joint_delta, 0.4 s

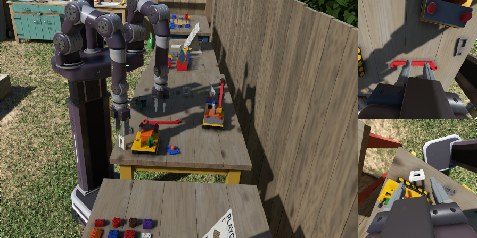R joints -21 30 61 89 5 1 110, 316 -90 907, -1 0 -100, -100 6 1, 67. L joints 0 15 76 91 -3 -2 -46, 283 190 921, 0 0 -100, -74 -67 0, 33. Torso joints 878. Base. Camera 1461 -848 1677, -63 63 -46, 69 72 4

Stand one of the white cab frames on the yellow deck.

R501620444485466447528500 L500498500501501501499500 B500500500
